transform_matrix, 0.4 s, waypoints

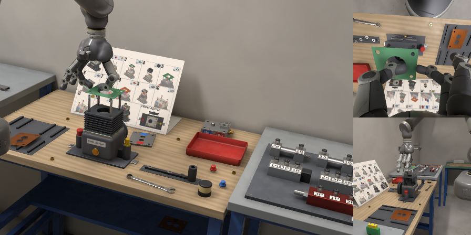R 534 -63 1018, 0 -1 -100, -20 98 -1, 19, tips 0 -23 158, 30 101 173, 0 19 160, -30 100 173. Base. Camera -695 -1052 1596, 81 44 -39, 51 -86 9
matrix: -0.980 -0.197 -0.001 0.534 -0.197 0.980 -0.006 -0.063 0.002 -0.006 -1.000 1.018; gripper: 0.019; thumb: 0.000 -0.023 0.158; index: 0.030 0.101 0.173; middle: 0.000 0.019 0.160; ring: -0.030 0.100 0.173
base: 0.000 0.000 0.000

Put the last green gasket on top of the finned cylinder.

matrix: -0.981 -0.192 -0.001 0.532 -0.192 0.981 -0.024 -0.061 0.005 -0.023 -1.000 1.005; gripper: 0.004; thumb: 0.000 -0.021 0.156; middle: 0.000 0.014 0.158; ring: -0.030 0.100 0.174
